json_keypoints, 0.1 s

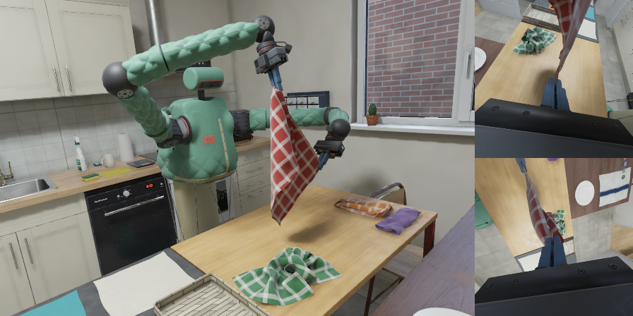R 778 -143 693, 29 0 -96, 96 3 29, 3. L 781 65 374, 6 -79 -61, -100 -6 -2, 2. Base. Camera 1498 -898 707, -77 60 -23, 63 78 -8
{"right": {"points": [743.0, -143.3, 807.6, 766.9, -143.6, 689.5, 788.7, -143.1, 696.1]}, "left": {"points": [774.3, 160.2, 447.2, 770.5, 64.5, 374.1, 792.4, 65.8, 374.5]}, "base": [0.0, 0.0, 0.000]}

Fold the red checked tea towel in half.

{"right": {"points": [744.8, -150.0, 800.6, 767.6, -149.0, 682.1, 791.5, -152.0, 689.3]}, "left": {"points": [777.7, 167.7, 459.6, 773.5, 77.1, 380.4, 793.9, 78.1, 380.8]}}
